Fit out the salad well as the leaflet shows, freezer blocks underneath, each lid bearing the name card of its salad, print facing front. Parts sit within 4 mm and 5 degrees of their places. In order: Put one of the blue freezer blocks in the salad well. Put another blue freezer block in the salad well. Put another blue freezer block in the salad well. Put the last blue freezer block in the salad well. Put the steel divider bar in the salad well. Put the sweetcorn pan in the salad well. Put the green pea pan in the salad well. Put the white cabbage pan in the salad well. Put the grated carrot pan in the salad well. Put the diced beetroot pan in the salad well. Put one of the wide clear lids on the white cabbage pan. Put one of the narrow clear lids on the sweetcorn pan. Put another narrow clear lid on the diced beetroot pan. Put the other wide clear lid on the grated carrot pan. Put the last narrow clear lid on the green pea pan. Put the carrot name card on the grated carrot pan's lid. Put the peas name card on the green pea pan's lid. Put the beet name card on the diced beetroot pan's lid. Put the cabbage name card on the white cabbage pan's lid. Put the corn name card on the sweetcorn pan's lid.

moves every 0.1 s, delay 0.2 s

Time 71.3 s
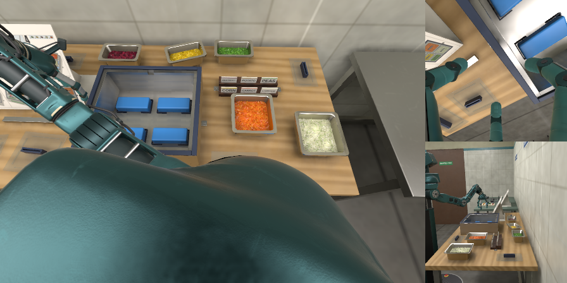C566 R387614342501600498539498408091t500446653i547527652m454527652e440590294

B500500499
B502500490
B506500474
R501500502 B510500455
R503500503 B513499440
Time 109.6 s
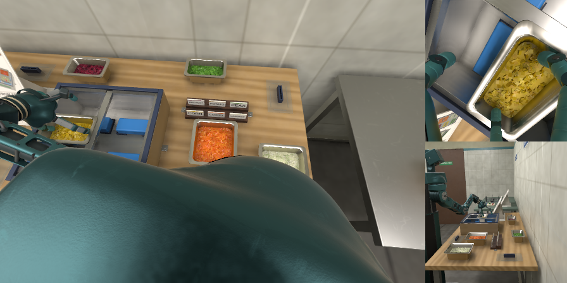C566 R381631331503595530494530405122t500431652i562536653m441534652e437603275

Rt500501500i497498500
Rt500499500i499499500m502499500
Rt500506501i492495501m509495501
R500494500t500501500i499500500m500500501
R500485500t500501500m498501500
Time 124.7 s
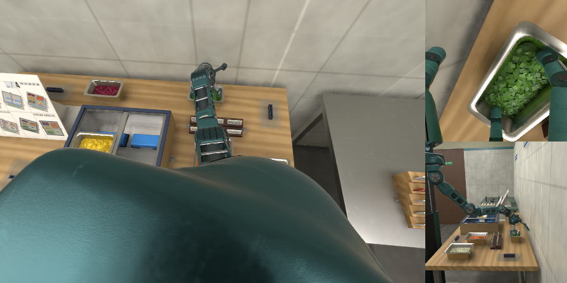C566 R492677405503595531492531405135t500416652i562536657m438536657e498623305

R486458497
R477456496500499500500
R465458493500498500500
R457463491499497500500
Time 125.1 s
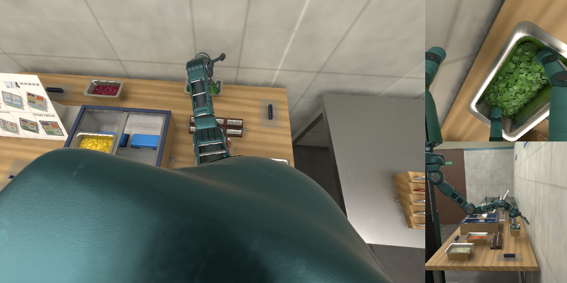C566 R489663405503595532492532406135t500416652i562536657m438536657e497623305

R451470487499497500500
R450475485499497500500
R449481482500497500500
R448483480500497500500
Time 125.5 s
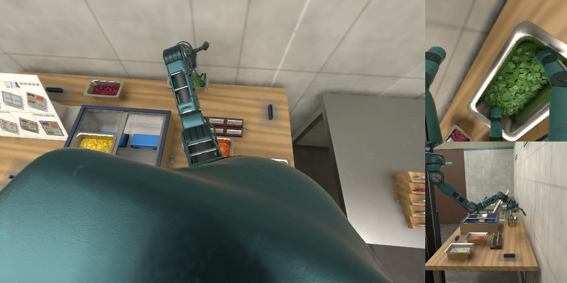C566 R471650400502595532496532405135t500416652i562536657m438536657e489621305

R449487477499497500500
R449488475499497500500
R450490472499497500500
R450491470500496500500
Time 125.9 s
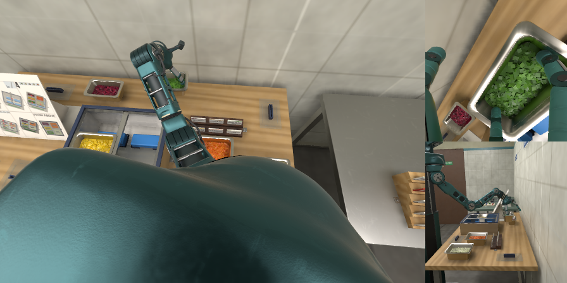C566 R450644392500595532500532405135t500416652i562536657m438536657e479620303

R452492468500496500500
R455492466499497500500
R456491464499497501500
R457491462499497501500
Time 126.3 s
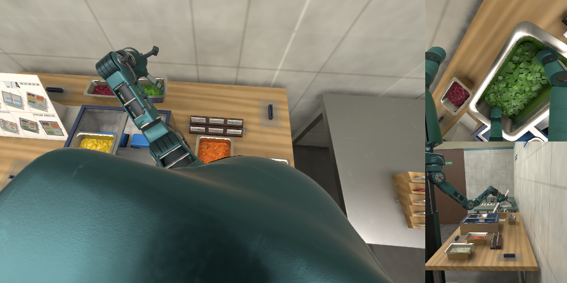C566 R430641380499595532505532405135t500416652i562536657m438536657e469619298

R458491460499497500500
R460491459499497500500
R462491457500496500500
R465492456500496500500
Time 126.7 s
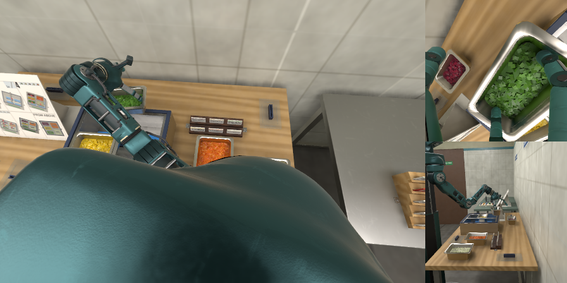C566 R413638365497595531508531405135t500416652i562536657m438536657e460618291

R467492454499496500500
R469492453499497500500
R472495455499497500500
R476500459499497500500
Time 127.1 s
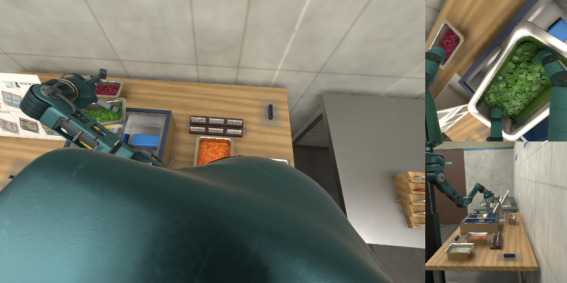C566 R398635347496595531513532406135t500416652i562536657m438536657e453618282

R483507468
R489513476499499500500
R495515486
R498513494
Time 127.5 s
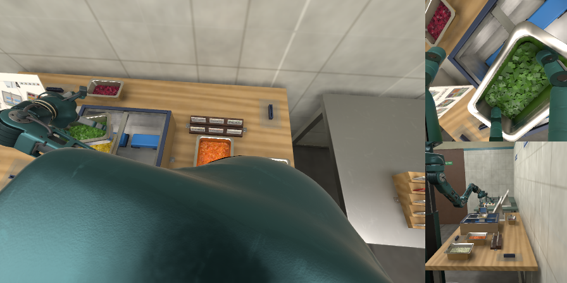C566 R389636332495595531516531406135t500416652i562536657m438536657e449618274

R500506499
hold
hold
hold
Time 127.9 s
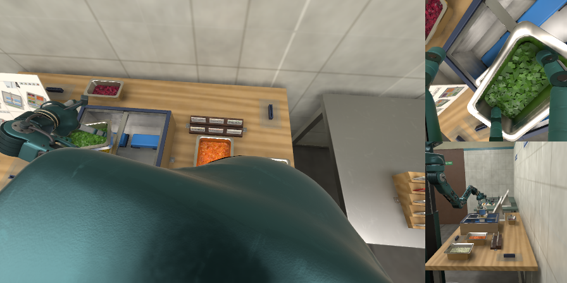C566 R388641329494595531516531406135t500416652i562536657m438536657e449619272

Rt500503500i541524473m459523473
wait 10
R500498499
R500497499
hold
hold
hold
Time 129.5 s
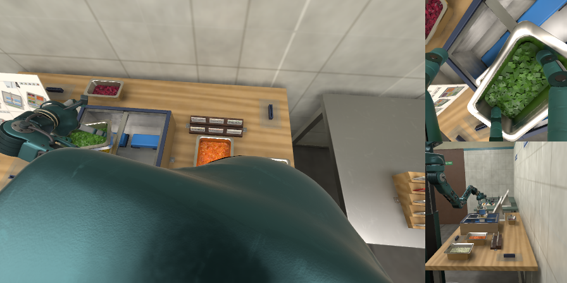C566 R388641329495595530516531406133t500419652i563536658m438536657e449619272

B497500498
B488500492
B474500484
B460501475
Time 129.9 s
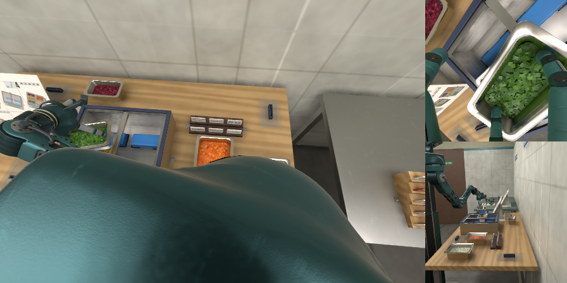C566 R388640329494595530516531406133t500419652i563536658m438536657e449619271

R499498495 B449501468
R499498496 B441502463
B435502460
B433503459
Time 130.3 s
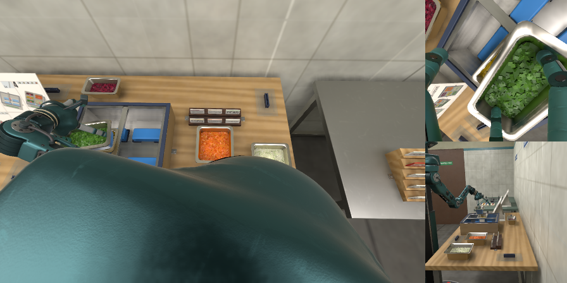C566 R388640329494595530516531406133t500419652i563536658m438536657e450619274

B434502460
B439502463
B447502468
B458501473
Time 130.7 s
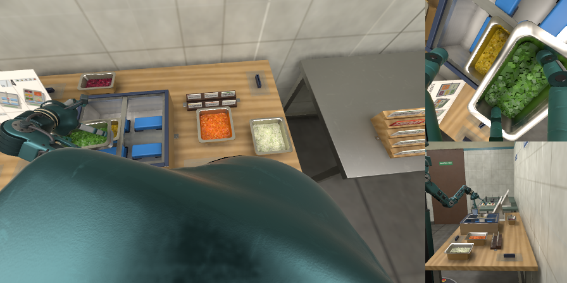C566 R388640329494595531516531406133t500419652i563536658m438536657e450619274

B471501483
R502498502 B486500492
R502498502
hold
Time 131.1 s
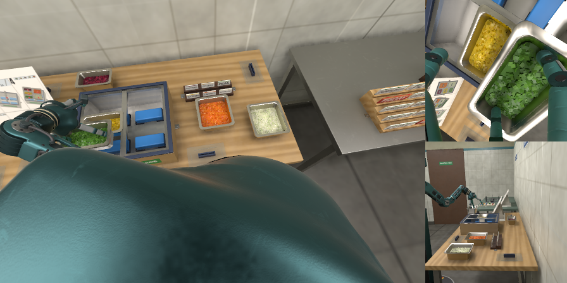C566 R388640329495595531516531406133t500419652i563536658m438536657e450619273

hold
hold
hold
R499504496
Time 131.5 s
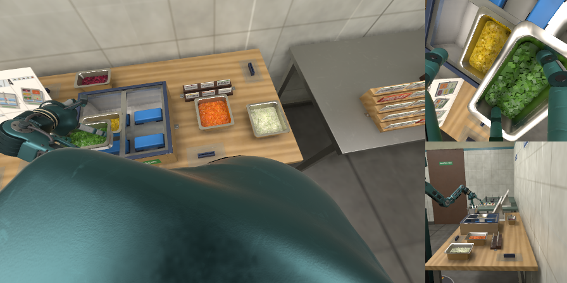C566 R388640328494595530516531406133t500419652i563536658m438536657e449619271

R498510495
R498512495
R498509496
R499505497
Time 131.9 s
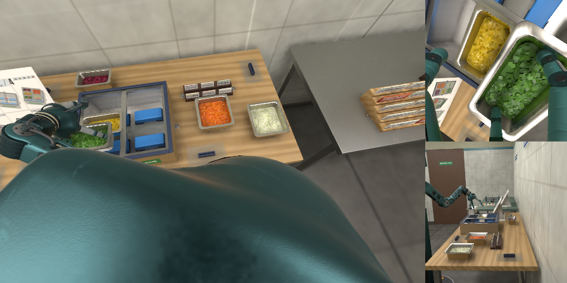C566 R387643328494595531516531406133t500419652i563536658m438536657e450620271

R500501498
hold
hold
hold
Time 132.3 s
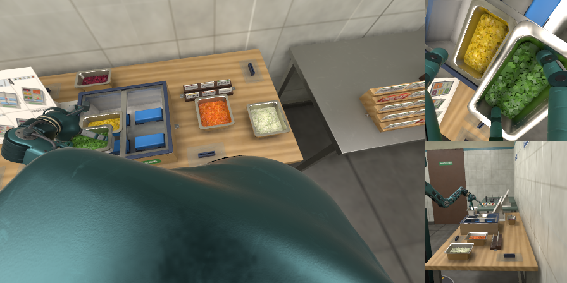C566 R387645327495595531516531406133t500419652i563536658m438536657e450621270

hold
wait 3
R501507501500500499500
R501516502501499499500
R502525502
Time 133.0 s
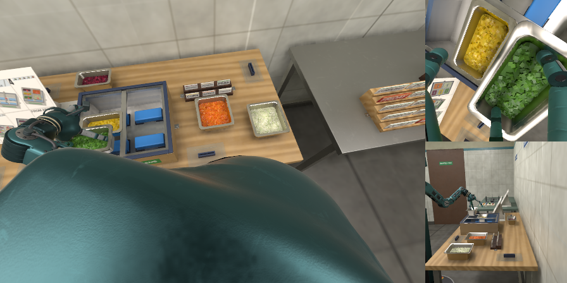C566 R387645327495595531516531406133t500419652i563536658m438536657e450621270

R501528501
R501525500
R501517499
R501507499
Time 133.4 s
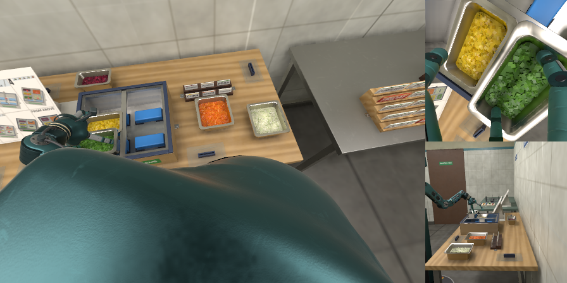C566 R387656328495595531517532407133t500419652i563536658m438536657e452623269

R500502499
hold
R500498499
hold
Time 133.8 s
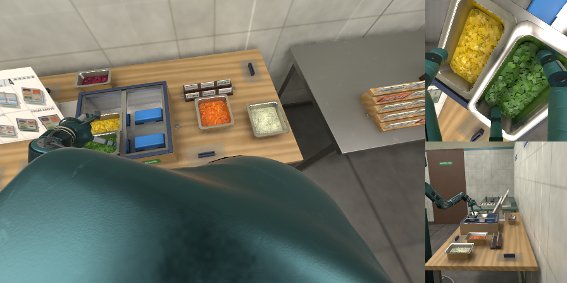C566 R387659328495595532517532407133t500419652i563536658m438536657e453624269

R500501499
R500504500499501500500
R500506500
R501506500
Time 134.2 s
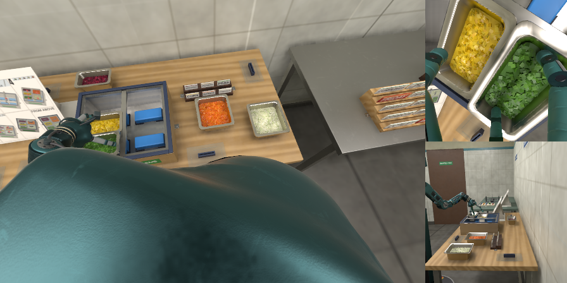C566 R387660327495595531517532407133t500419652i563536658m438536657e453624269

R501506499
R500505499
R499502499
R499500498
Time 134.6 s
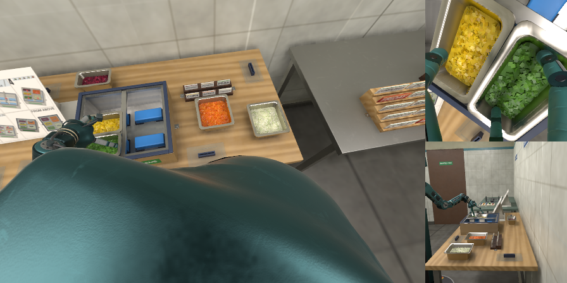C566 R387663327495595531517531406133t500419652i563536658m438536657e454624269

R500500498
R501502499
R501503500
R501502501
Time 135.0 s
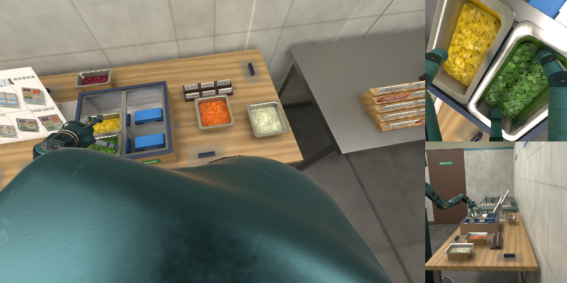C566 R387664327495595531517531407133t500419652i563536658m438536657e453624269

hold
hold
R501500500500500500500
hold
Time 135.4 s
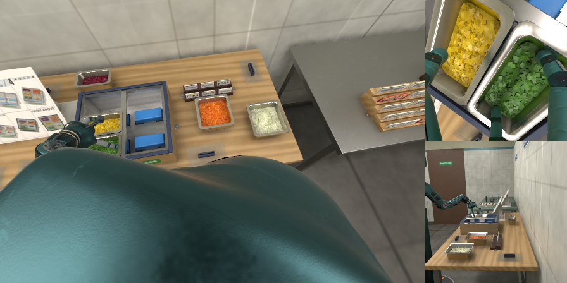C566 R387665327495595531517531406133t500419652i563536658m438536657e454624269

hold
R501501500t500507500i519511490m486508493
Rt500512501i503502495m496502496
Rt500515500i500500495m500500496
Ri499499496m502499497
Rt500501500i495497498m505497498
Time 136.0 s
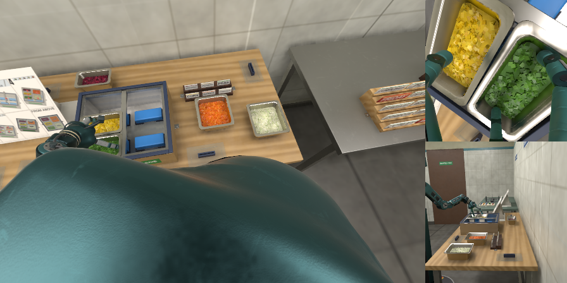C566 R387665327495595531516531407127t500428653i562536655m438536655e454625269

Rt500498500i497499499m502499499
Rt500499500i496498500m503498500
Rt500502500m502499500
Rt500501500i496498500m503498500
Rt500510501i485491501m515491501
Rt500501500i498499500m502499500
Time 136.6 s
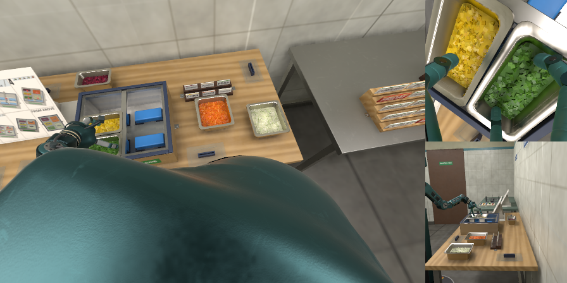C566 R387665327495595531517531407115t500434653i557533652m443533653e454625269

Ri502501500m498501500
Ri507504499m493504499
hold
R500498500
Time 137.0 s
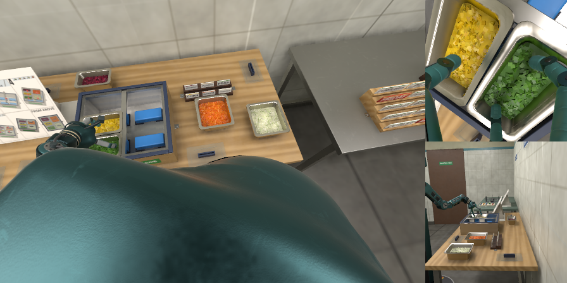C566 R387665327495595531517531407108t500436653i553531653m447531653e454625269

R500489500
R500478501
R504466506500502500500
R511460513500504500500
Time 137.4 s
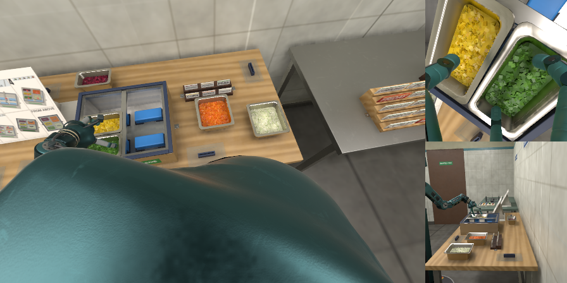C566 R387663327495595531516532407113t500435653i556532652m444532653e454624269

R521464525500507500500
R530474535500510500500
R537486541500512500500
R540493542500512500500
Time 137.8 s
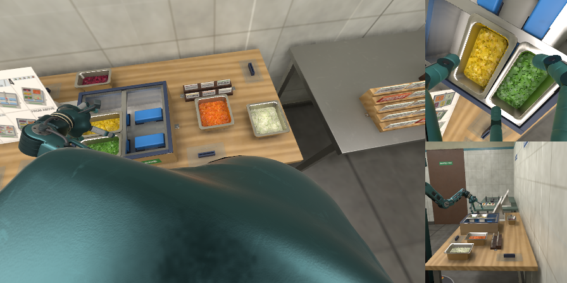C566 R393648335497595531510532406113t500435653i556532652m444532652e453622272

R542499540500512499500
R543502537500512499500
R545505535500513500500
R547505534500513500500
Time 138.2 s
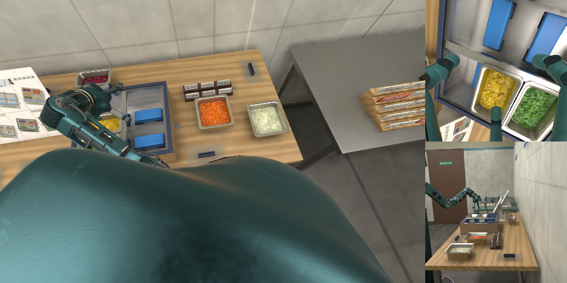C566 R409646351502595531494531405113t500435653i556532652m444532652e456622281

R548505532500512500500
R549505530501512500500
R550505527501513500500
R551505525500513499500
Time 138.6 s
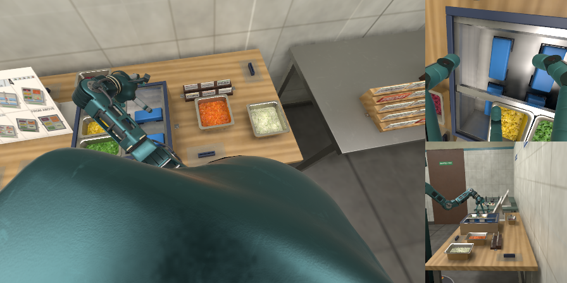C566 R429648365507595530477531408113t500435653i556532652m444532652e463623288

R553505523500513499500
R553505521500512500500
R554505519500512500500
R555505517500513500500
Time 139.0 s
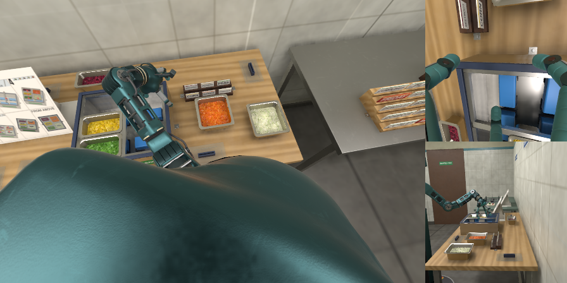C566 R450650375513595528461531413113t500435653i556532652m444532652e471624293

R556506514500513499500
R556506511501513499500
R557505509501513499500
R557505507500513500500
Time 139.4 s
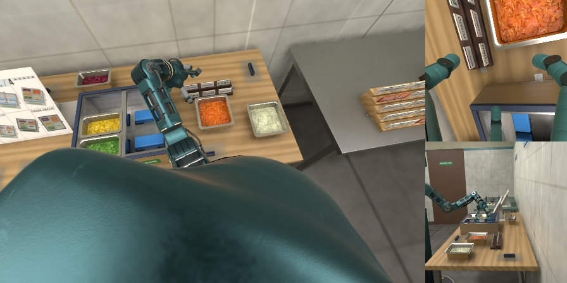C566 R473652381518595525446531422113t500435653i556532652m444532652e480625297

R557505504500512500500
R557506501500512500500
R557505499500513500500
R557505497500513500500
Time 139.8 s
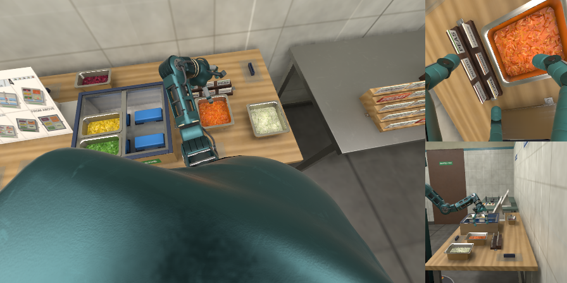C566 R496655383522595522433531432113t500435653i556532652m444532652e489626299

R557505494500513499500
R557506492500513499500
R556505490500513499500
R556505487500513500500
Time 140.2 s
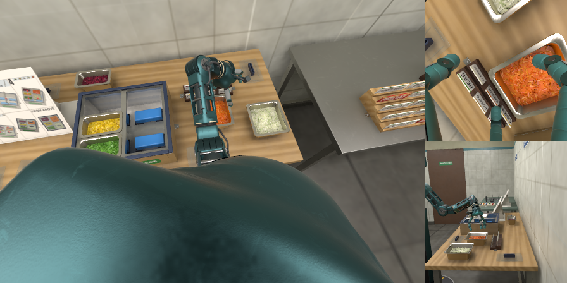C566 R520657382525595518422531446113t500435653i556532652m444532652e498628300

R555505484500513500500
R555506482500513500500
R553506480500513499500
R552505478500513499500
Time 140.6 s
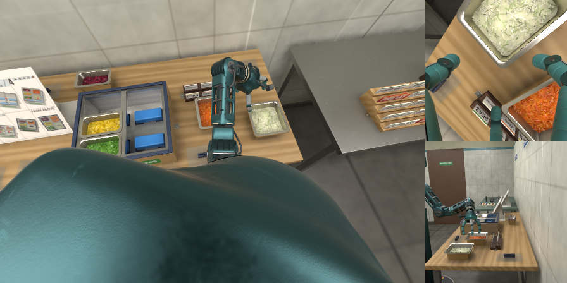C566 R542659376528595513413530461113t500435653i556532652m444532652e507629299

R547505477500512499500
R542504478500511500500
R531504482500508500500
R521502487500506500500
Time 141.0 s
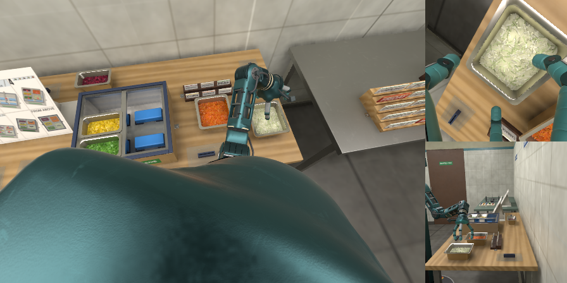C566 R563661367530595508408531477113t500435653i556532652m444532652e515630296

R510501494
R503500498
hold
hold
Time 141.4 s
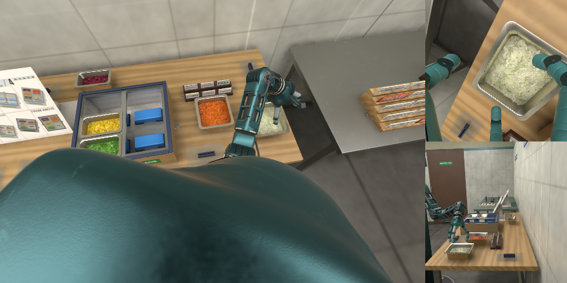C566 R571662362530595506406531484113t500435653i556532652m444532652e519630295

hold
R500507501
R499515502
R498524502
R498528502500501499500
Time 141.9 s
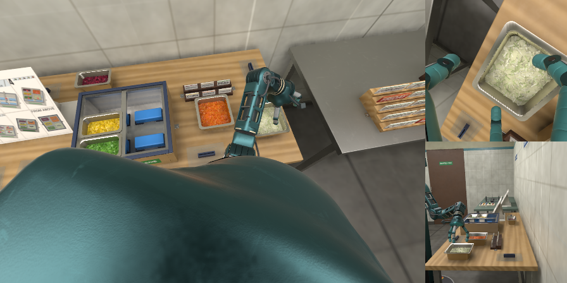C566 R571663362530595506406531484113t500435653i556532652m444532652e519630295

R499527501
R500523501
R500518501
R500512500
